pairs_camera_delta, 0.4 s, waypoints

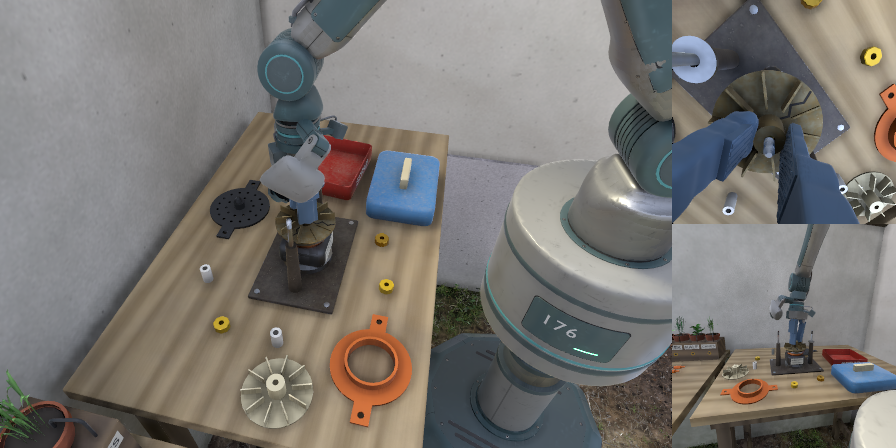R -49 -17 735, 4 78 63, 37 57 -73, 24. Base. Camera 620, 0 -72 -69

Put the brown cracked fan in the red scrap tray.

position x=+3 y=-70 z=-54 rotation rx=+0.0 ry=-0.3 rz=-0.4 grip=-23 | base forward=+0 left=+0 turn_left=+0.0
